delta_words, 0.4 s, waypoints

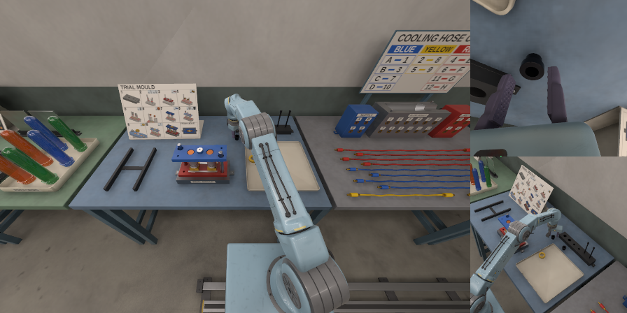R -5 576 702, -1 100 1, -69 0 -72, 44. Base. Head 0 47. Camera 617, 0 73 68, 100 0 0

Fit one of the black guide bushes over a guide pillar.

R right 4 down 12 away 4 close 12 B500499500 E499500
